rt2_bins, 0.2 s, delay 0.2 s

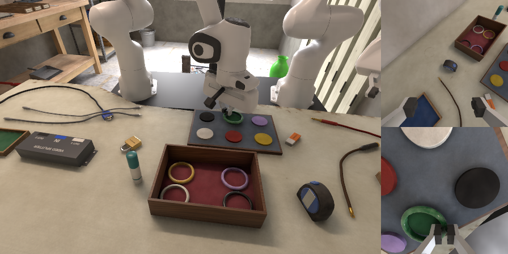R 295 45 35, 5 1 -100, -64 -76 -4, 7. L 539 334 248, 50 -46 -73, -77 -63 -13, 80. Camera 903 -24 444, -77 -7 -63, -10 100 1

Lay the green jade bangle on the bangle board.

0 128 128 127 127 128 129 184 128 128 128 128 128 128 0
